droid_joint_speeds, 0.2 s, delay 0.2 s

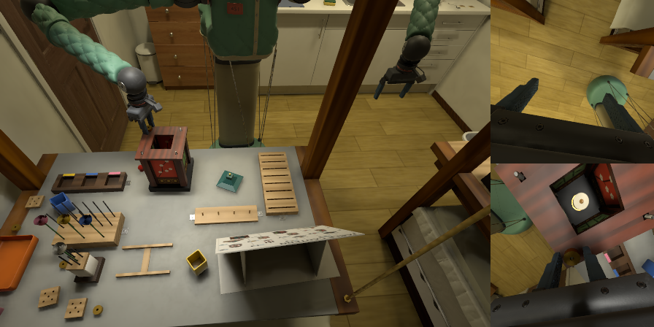R joints 69 81 -85 129 -103 80 -18, 540 -422 236, 0 0 -100, 93 -38 0, 36. L joints 16 107 -39 126 92 -63 27, 479 598 284, 0 0 -100, 0 -100 0, 110. Torso joints 829. Base. Camera 1317 -161 937, -62 10 -78, 12 99 3

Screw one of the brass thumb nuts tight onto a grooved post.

[0.27, 0.01, -0.29, 0.00, 0.01, -0.05, -0.99, 0.67, 0.00, 0.00, 0.00, 0.00, -0.01, 0.00, 0.00, 0.00, 0.003, 0.000, 0.000, 0.00]
